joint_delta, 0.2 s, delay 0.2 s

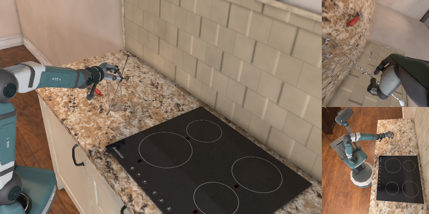R joints -70 7 111 -16 -70, 304 583 175, 79 49 -38, -48 87 13, 5, tips 18 31 107, 19 59 108, 7 44 64. Torso joints 491. Camera 642 -645 879, -11 82 -57, 99 15 3

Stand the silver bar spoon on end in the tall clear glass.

R500500500500500524t498485500i497519500m499500509
